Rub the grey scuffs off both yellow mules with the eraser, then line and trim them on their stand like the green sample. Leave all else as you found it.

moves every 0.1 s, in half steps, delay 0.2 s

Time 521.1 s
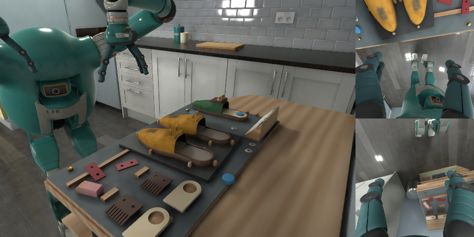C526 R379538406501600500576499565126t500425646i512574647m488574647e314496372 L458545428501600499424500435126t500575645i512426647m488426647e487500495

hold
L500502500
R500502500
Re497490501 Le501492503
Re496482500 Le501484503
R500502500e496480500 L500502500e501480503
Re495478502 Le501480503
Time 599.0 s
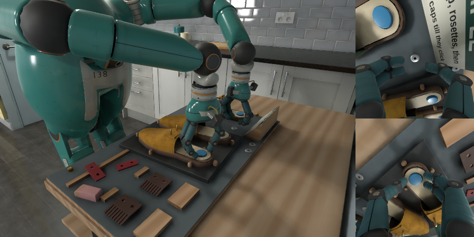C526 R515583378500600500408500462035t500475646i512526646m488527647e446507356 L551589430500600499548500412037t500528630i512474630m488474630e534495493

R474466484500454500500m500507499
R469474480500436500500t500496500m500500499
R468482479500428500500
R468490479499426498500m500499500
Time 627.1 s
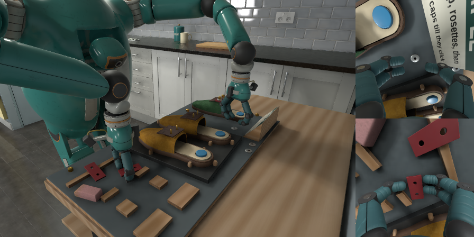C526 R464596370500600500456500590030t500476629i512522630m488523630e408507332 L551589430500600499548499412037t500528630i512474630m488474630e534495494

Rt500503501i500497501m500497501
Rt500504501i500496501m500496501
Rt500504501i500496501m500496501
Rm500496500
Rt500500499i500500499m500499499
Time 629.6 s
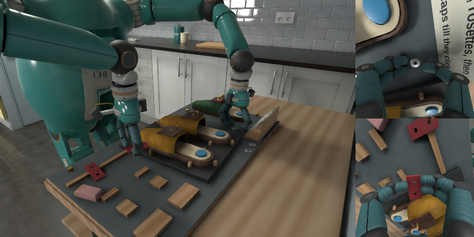C526 R472578377500600500450500586022t500479629i512518630m488518630e417498336 L551596430500600500554500416025t500522630i512480630m488480630e534500492

R572460569500474500500 Li500501500m500502500
R573466571499472498500 Lt500497499i500502499m500503499
R575472571499472498500 Lt500499500i500499500m500500501
R574478570502472499500 Lm500499500
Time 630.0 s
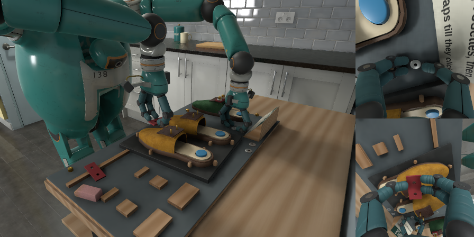C526 R488567392499600500434500575022t500479629i512518630m488518630e435495346 L551596430500600500554500416023t500521629i512481630m488481630e534500492

R569486566502474499500 Lt500501501
R562494559499476498500 Lm500499500
R548502547499482498500
R537506535499488498500
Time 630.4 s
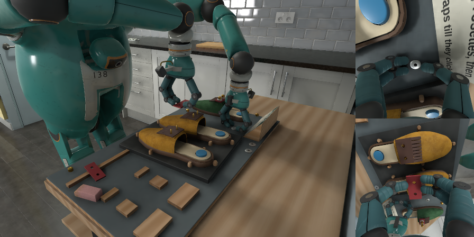C526 R504563407499600500420499560022t500479629i512518630m488518630e449495361 L551596430500600500554500416023t500520629i512481630m488481630e534500492

R522510521
R511510509
R504506502502500499500
hold
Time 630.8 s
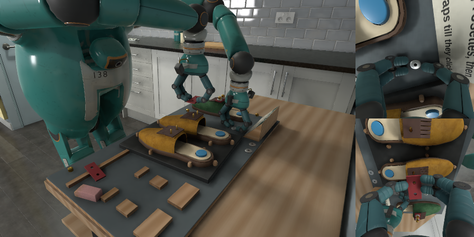C526 R511565414500600499415500553022t500479629i512518630m488518630e454497367 L551596430500600499554499416023t500521630i512480630m488481630e534500492

hold
R499520498500502500500 L500502500
R499538496
R500538497500502500500
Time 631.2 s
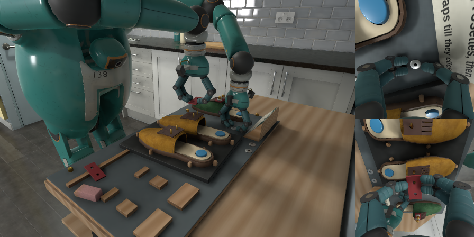C526 R511566414500600500415500553022t500479629i512518630m488518630e454498367 L551596430500600499554499416023t500521630i512480630m488481630e534500492

R502528499t500504498i500498500 L500502500
R500520500
R500512500
R500510500 Li500500501
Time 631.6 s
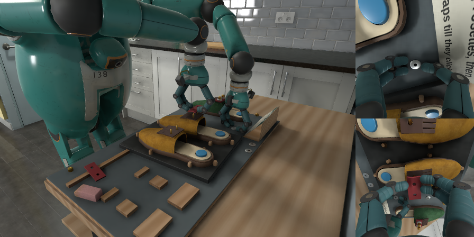C526 R511573414500600500416500555021t500480629i512518630m488518630e454502367 L551596430500600499554499416023t500521629i512480630m488481630e534500492

R500512500
R500514500
R500514500i500497499
hold
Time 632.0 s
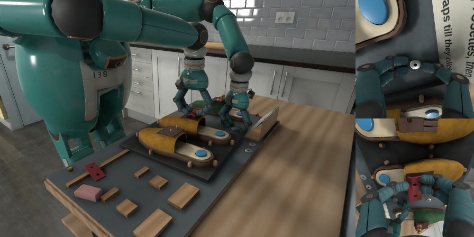C526 R511576414500600500416500555019t500481628i512517631m488518630e454503367 L551596430500600499554499416023t500521629i512480630m488481630e534500492

Rm500498500 Li500500501
Rt500501500i500499500
hold
hold
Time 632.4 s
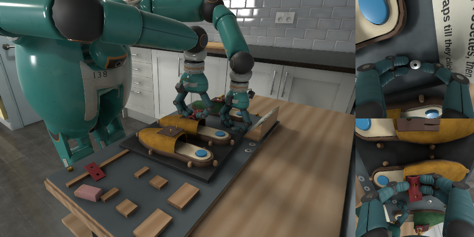C526 R511577414500600500416500555019t500481628i512517631m488517631e454504367 L551596430500600500554500416023t500521629i512480630m488481630e534500492

Rm500499499 Lt500496500i500504500m500504500
Rt500501500i500499500m500499500 L500500500t500495500i500505500m500505500
Rt500499500i500501500m500501500
Rt500498500i500502500m500502500 Lt500496500i500505500m500505500
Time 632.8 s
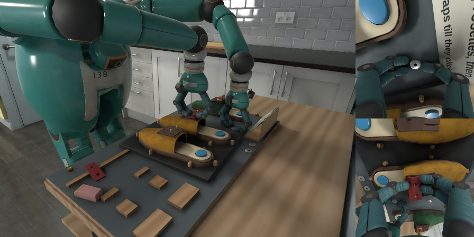C526 R511577414500600500416500555020t500481629i512517631m488518631e454504367 L551596430500600500554500416021t500519629i512481630m488482630e534500492

Rt500497500i500504500m500504500 Li500505500m500505500
Rt500496500i500505500m500505500 Lt500497500
Lt500501499i500501499m500500499
Ri500503499m500503499 Lt500499498i500502498m500501499
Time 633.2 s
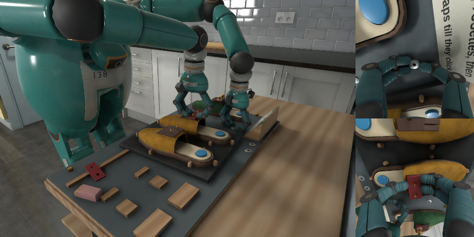C526 R511577414500600500416500555024t500478629i512520631m488520631e454504367 L551596430500600499554499416012t500516630i512486631m488487631e534500492

hold
Lt500496498i500504499m500502499
hold
hold
